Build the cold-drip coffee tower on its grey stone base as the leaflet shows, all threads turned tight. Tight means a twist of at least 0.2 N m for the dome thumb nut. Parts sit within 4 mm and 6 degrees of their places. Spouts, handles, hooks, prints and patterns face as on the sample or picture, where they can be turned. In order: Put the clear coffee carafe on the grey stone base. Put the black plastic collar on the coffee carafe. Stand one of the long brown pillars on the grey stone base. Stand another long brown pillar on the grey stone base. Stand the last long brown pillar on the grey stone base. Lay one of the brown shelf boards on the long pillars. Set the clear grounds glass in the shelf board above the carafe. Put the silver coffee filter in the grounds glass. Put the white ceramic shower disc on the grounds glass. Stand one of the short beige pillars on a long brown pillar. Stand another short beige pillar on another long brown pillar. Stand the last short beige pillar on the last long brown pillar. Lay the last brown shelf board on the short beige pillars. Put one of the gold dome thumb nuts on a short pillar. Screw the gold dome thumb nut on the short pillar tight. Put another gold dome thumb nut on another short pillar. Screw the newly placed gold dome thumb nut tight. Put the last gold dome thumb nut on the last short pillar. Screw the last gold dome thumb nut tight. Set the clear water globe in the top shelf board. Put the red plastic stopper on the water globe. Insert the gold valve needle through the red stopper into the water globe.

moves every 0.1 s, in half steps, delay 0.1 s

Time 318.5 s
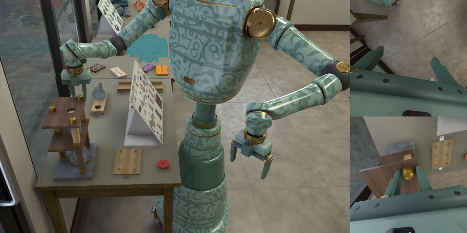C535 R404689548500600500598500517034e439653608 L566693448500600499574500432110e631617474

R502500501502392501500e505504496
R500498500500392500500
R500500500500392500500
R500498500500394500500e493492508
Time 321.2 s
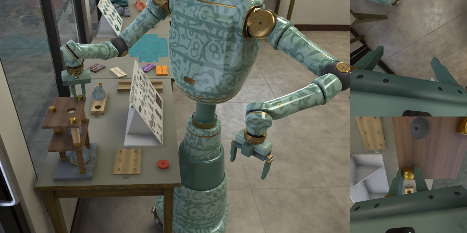C535 R404689548499600500402499481025e440654607 L567693448500600499574500432110e631617474

R502510501500600500500e504504500
R502510501500604500500e507506497
R502510501500604500500e504506498
R502510501501604498500e502504501
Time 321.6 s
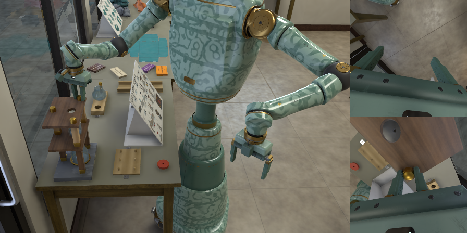C535 R404689548499600500414499551025e440654607 L567693449500600499574500432110e631617474

R502510501501604498500e502502501
R502510501500606500500e503502502
R502510501500606500500e503504502
R503510499498604499500e503504502
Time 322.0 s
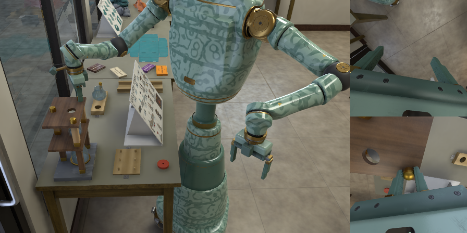C535 R404689548499600501475499597025e440654607 L567693449500600499574500432110e631617474

R503510499498604499500e503504502
R503510499500604500500e503502502
R503510499501604498500e502502501
R503508499499606497500e502504501
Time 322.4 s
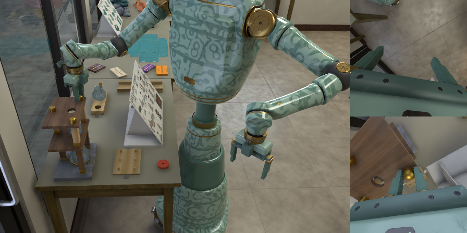C535 R404689548499600501550500587025e440654608 L567693449500600499574500432110e631617474

R503508499498606499500e502504501
R503508499500604500500e503502499
R503508499500604500500e503502499
R504508498500602500500e502502501
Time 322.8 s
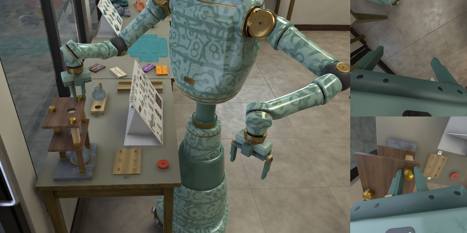C535 R404690548499600501596501527025e439653608 L567692449500600499574500433110e631617474

R502508497498590499500e502502501
R502508497498574499500e503502499
R501508498500558500500e504504500
R501508498500548500500
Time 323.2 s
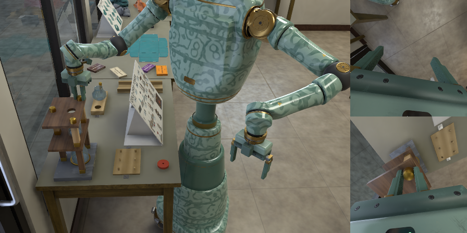C535 R404690548499600501594501466025e439653608 L567692449500600499574500432110e631617474

R501508498500542500500
R501508498500538500500
R501508498500538500500
R501508498500538500500
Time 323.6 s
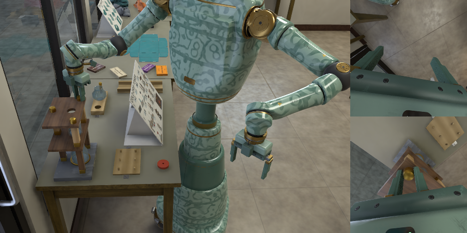C535 R404690548500600501582501443025e439653608 L567693449500600499574500432110e631617474

R501508498500538500500
R501508498500538500500
R501508498500538500500e507506497
R501508498500538500500e507508497
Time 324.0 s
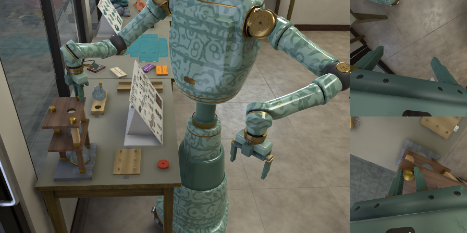C535 R404690548499600501560501420025e439653608 L567693449500600499574500433110e631617474

R501508498498530499500e504506500
R503506499498518499500
R503506499500514500500
R503506499500514500500
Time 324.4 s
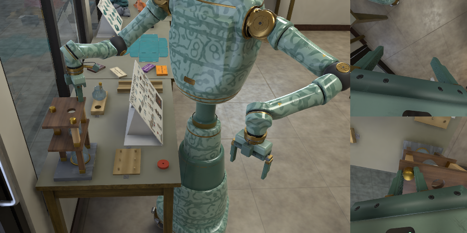C535 R404690548499600500545500411025e439653608 L566693449500600499574500433110e631617474

R503506499501514498500
R503506499501514498500
R501506498500524500500
R501506498500534500500
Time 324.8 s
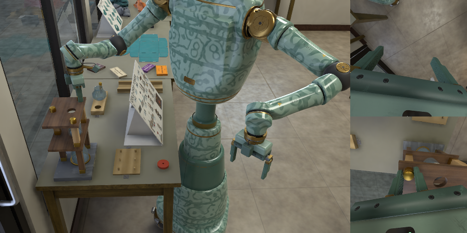C535 R404690548500600501537501407024e439653608 L567693449500600499574500433110e631617474

R503504499500538500500
R503504499498536499500e504504500
R503504499498528499500
R500500500500490500500
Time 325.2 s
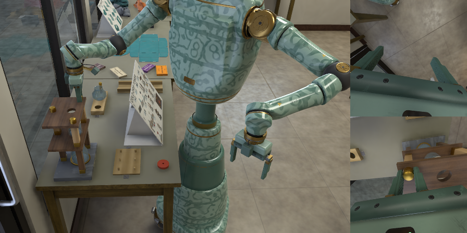C535 R404690548500600501511501401024e439653609 L566693448500600499574500433110e631617474

hold
hold
hold
hold
R503500499500508500500
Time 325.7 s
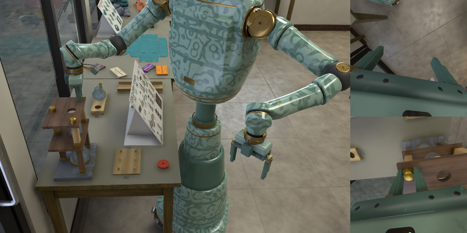C535 R404690548500600500517501401024e439653609 L566693449500600499574500432110e631617474

R503500499500518500500
R500500500500524500500
R500500500500524500500
R500500500500516500500
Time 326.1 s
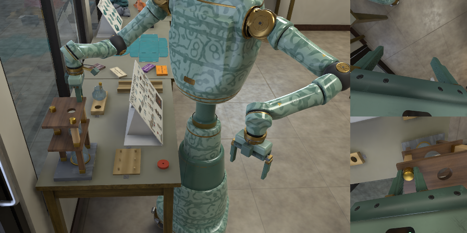C535 R404690548500600501505501400024e438652609 L566693448500600499574500433110e631617474

hold
hold
R500500500500504500540
R500500500500504500540
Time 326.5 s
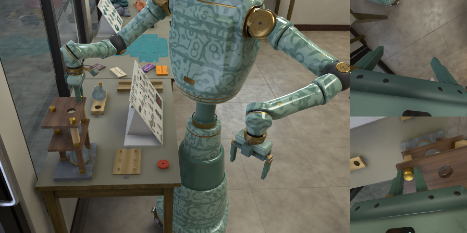C535 R404690548500600501501501400024e438652609 L566693448500600499574500433110e631617474

R500500500500502500534
hold
R499496502
R499486502
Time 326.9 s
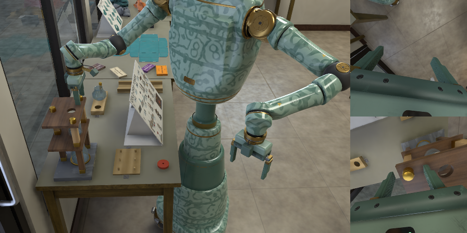C535 R404690548500600501500501400066e438652609 L566693448500600499574500432110e631617474

R499472502
R500454504e470468515
R500442512500498500500e456448530
R502452532500494500500e461448549
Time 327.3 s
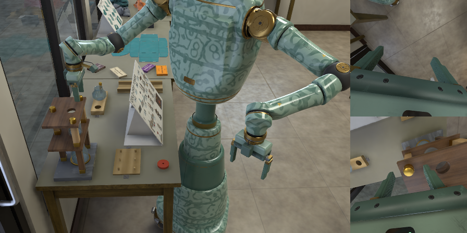C535 R404683549499600501500501400066e432646612 L566693448500600499574500432110e631618474

R500470554500494500500e479468562
R498496576501492498500
R498518592501490498500
R497532597500490500500
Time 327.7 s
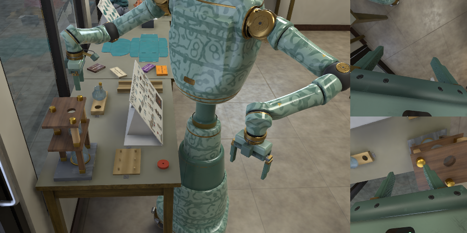C535 R404678559499600501505501400066e430642623 L566693448500600499574500432110e631617474

R497542597500490500500e532516585
R497546594501488498500e538516579
R498546592501488498500e540510576
R498546592500488500500e542506573
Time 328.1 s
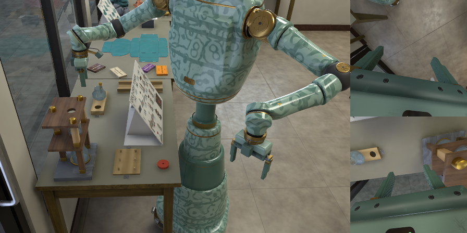C535 R403687582499600500514500401066e439645646 L566693449500600499574500433110e631617474

R498546595500488500500e546506568
R498546595500488500500e550506561
R498546595502488501500e550508552
R498548595503488499500e553512544
